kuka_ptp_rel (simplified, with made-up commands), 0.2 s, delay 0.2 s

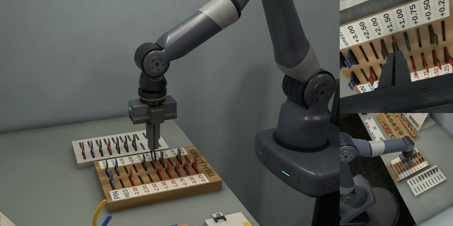R joints 3 35 84 0 61 -88, 523 -24 94, 0 0 -100, -100 9 0, 2. Torso joints 456. Camera 872 857 609, -37 -83 -41, -91 41 0

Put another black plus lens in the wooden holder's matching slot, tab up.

GRIP(0.0)
